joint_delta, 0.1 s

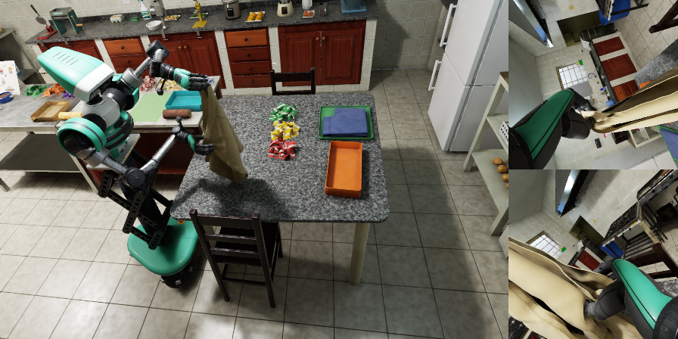R joints 29 -1 -58 90 -64 -93 162, 537 3 1110, 99 10 -7, 10 -99 0, 42, tips 16 22 124, 21 77 125, 4 81 125, -13 79 121, -27 80 109. L joints 126 25 -95 96 58 -68 0, 570 21 1416, 76 48 -43, -53 85 0, 0, tips 10 -53 118, 20 -55 125, 2 -63 128, -13 -51 122, -28 -52 109. Torso joints 376. Base. Camera 1069 -1245 2109, -19 71 -68, 98 14 -13

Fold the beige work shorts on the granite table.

R499502501504500500499490t500505499i500496499m500494499r500494500l500495500 L501500500501499499500500t510480488i500520490m503517492r500500500l500500500 B500500500
